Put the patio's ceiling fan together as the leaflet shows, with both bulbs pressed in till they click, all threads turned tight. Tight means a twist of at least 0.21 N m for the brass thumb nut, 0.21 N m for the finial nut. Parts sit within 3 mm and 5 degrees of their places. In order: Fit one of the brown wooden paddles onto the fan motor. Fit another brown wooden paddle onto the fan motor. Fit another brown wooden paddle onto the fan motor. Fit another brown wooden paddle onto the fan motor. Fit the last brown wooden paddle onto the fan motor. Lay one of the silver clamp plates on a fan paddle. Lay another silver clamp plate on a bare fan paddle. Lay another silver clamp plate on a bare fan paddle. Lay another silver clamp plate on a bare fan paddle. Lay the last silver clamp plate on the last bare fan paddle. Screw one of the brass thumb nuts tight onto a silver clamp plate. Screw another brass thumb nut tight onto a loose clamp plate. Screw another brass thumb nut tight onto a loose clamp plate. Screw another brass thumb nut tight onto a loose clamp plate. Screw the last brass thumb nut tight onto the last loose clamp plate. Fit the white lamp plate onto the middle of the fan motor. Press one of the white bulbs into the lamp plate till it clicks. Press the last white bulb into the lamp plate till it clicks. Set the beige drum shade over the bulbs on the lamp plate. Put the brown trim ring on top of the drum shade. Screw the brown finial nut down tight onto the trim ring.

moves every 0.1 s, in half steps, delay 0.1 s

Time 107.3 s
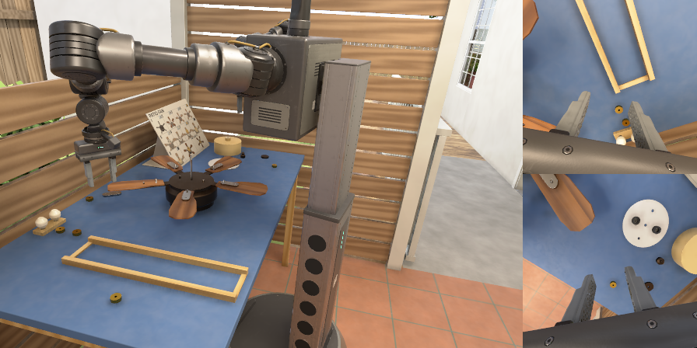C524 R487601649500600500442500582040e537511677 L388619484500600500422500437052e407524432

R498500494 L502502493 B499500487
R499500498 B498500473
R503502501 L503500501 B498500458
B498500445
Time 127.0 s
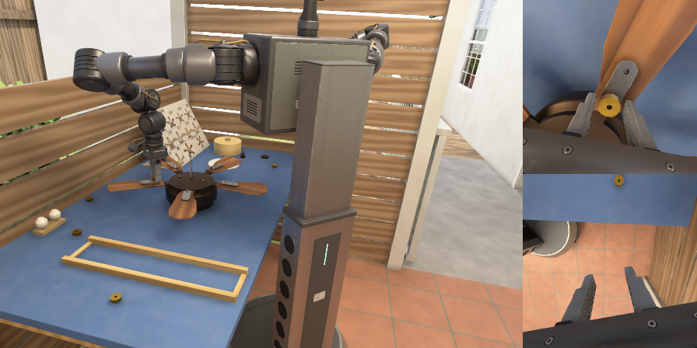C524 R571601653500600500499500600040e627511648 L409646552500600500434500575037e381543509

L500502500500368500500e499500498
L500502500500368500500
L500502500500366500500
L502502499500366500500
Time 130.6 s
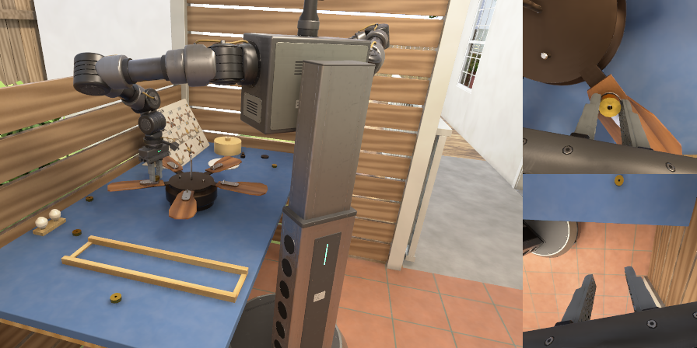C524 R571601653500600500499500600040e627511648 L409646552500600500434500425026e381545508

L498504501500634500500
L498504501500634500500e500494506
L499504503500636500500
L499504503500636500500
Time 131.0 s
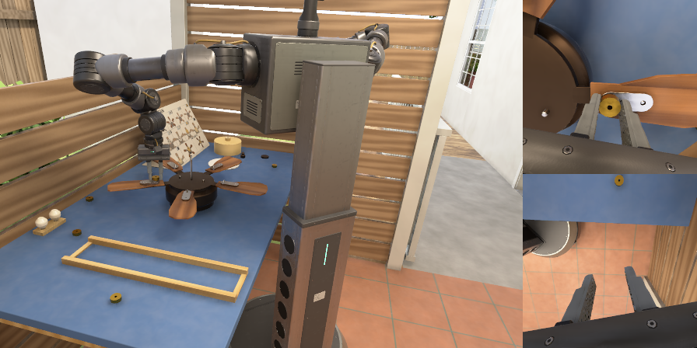C524 R571601653500600500499500600040e627511648 L409646552500600500400500492026e381545508

L501504502500634500500
L501504502502634499500e499490503
L501504502502636499500
L501504502500638500500
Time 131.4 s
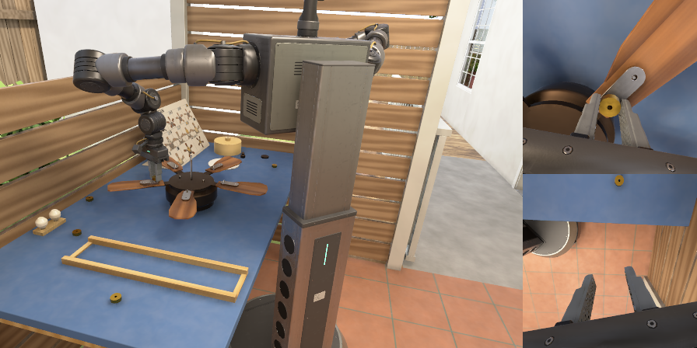C524 R571601653500600500499500600040e627511648 L408646552500600500431500572026e381544509

L501504502500636500500
L500504500500628500500
L500504500500586500500
hold
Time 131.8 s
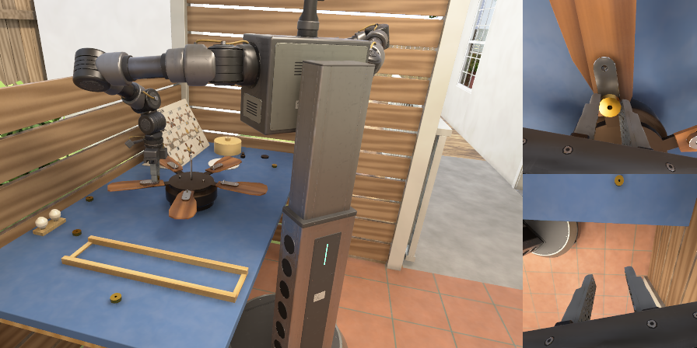C524 R571601653500600500499500600040e627511648 L408646552500600500514500599026e381543510

hold
hold
L500504500500450500511e499494503
L500504500500402500500
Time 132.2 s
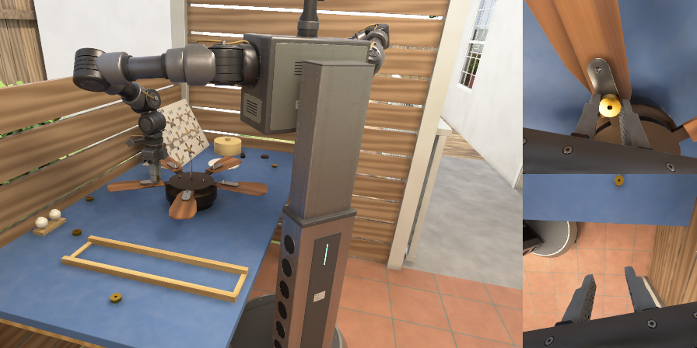C524 R571601653500600500499500600040e627511648 L408646552500600500517500599026e381543510

L500504500500368500500
L501502502500366500500
L500502500500364500500
L500500500500366500500e499498496
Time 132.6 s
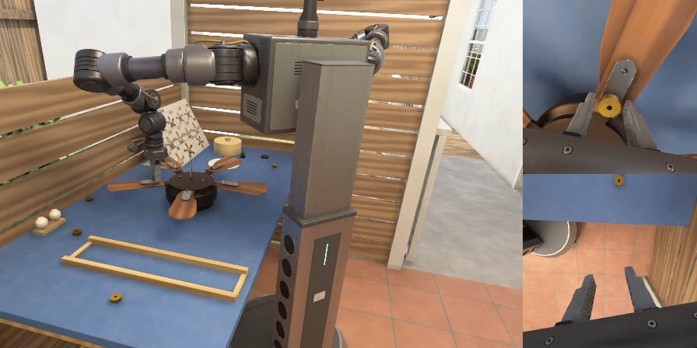C524 R571601653500600500499500600040e627511648 L409646552500600500439500579037e381544510

L499502498500364500500
L500502500500366500500
L500502500500366500500
L500502500500364500500e501504497
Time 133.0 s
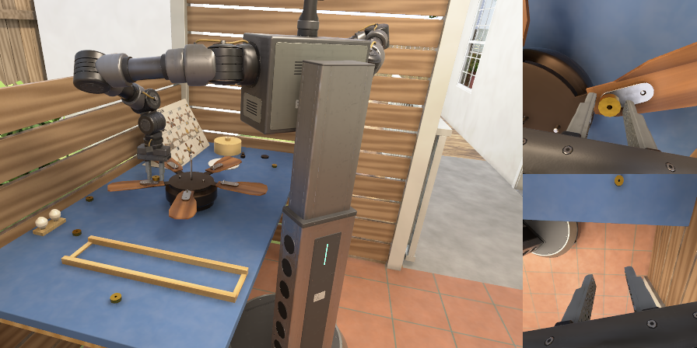C524 R571601653500600500499500600040e627511648 L409646552500600500400500502037e381544509

L500502500501366502500
L502502499500364500500
L502502499500366500500
L500502500500366500500e499500498
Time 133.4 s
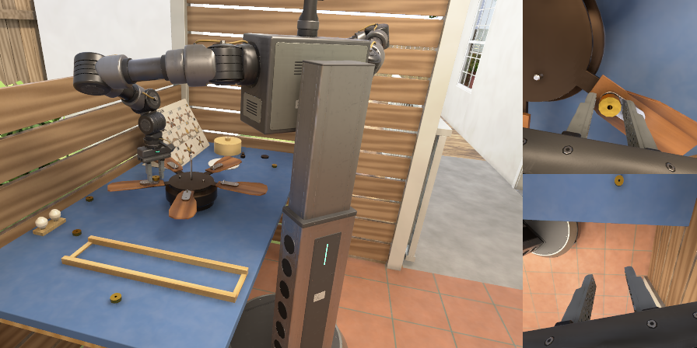C524 R571601653500600500499500600040e627511648 L409646552500600500445500417037e381546508

L500502500500366500500
L500502500500364500500
L500502500500366500500
L500502500498364501500e501504502
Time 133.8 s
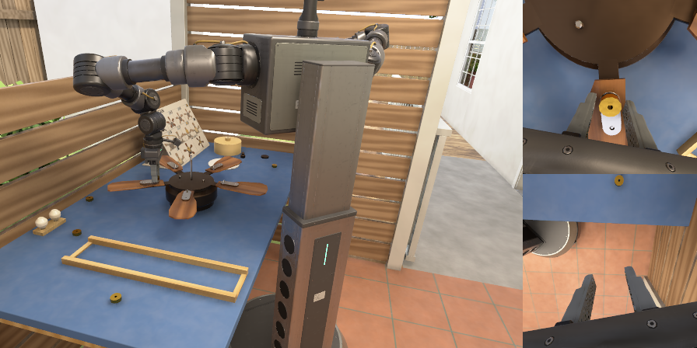C524 R571601653500600500499500600040e627511648 L409646552500600500519500402037e381546507

L500502500500364500500
L500502500500366500500
L500502500500364500500e499500498
L500502500500366500500
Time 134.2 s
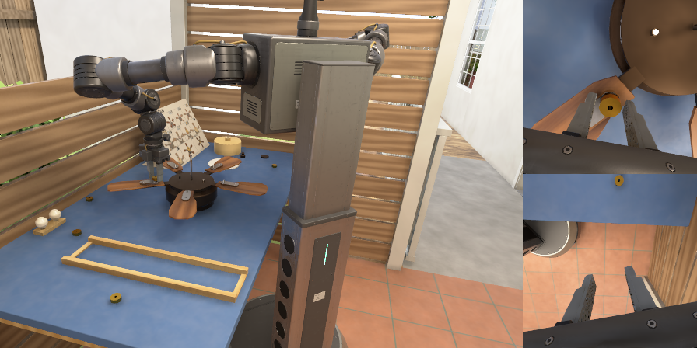C524 R571601653500600500499500600040e627511648 L409646552500600500588500453037e381547507

L500502500500366500500
L501502497500366500500
L500502500500364500500e500500500
L500502500500382500479
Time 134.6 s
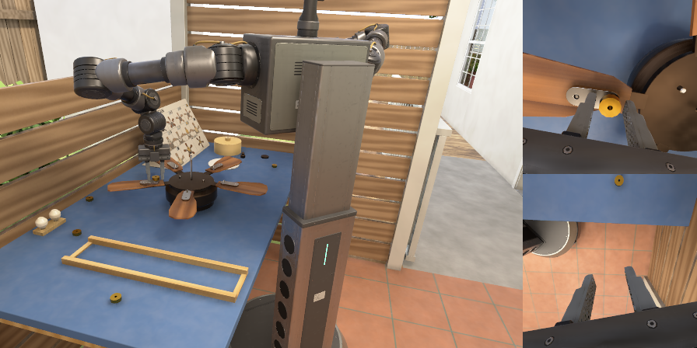C524 R571601653500600500499500600040e627511648 L409646552500600500588500548037e381548506

L501502502500462500500
L500502500500556500500
L500502500500620500500
L500502500500634500500e499492503
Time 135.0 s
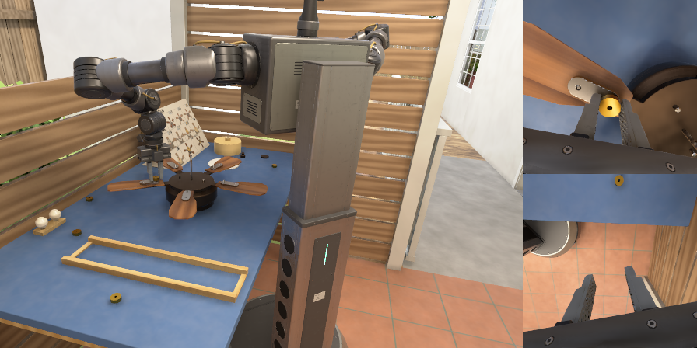C524 R571601653500600500499500600040e627511648 L408646552500600500588500547025e381548507

L500502500500634500500
L499502498500636500500
L499502498500636500500
L499502498500636500500e500490506
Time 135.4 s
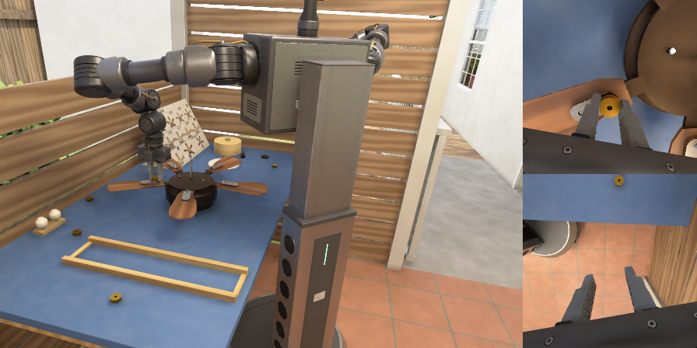C524 R571601653500600500499500600040e627511648 L409646552500600500592500461025e381547507

L499502498500634500500
L497502499500634500500
L498502501500634500500
L498502501500636500500
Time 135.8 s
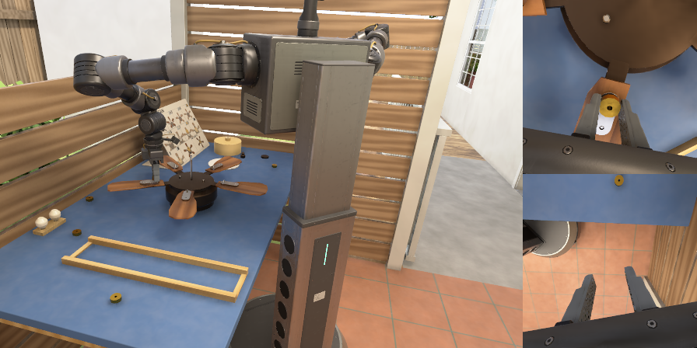C524 R571601653500600500499500600040e627511648 L409646552500600500528500404025e381546507

L498502501500634500500
L498504501500636500500e500494506
L498504501500634500500
L498504501500636500500
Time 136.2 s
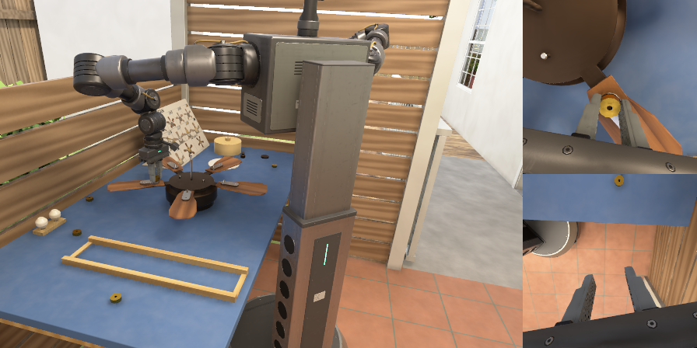C524 R571601653500600500499500600040e627511648 L409646552500600500443500418025e381546508

L498504501500634500500e501494508
L498504501500636500500
L499504503500636500500
L499504503500634500500
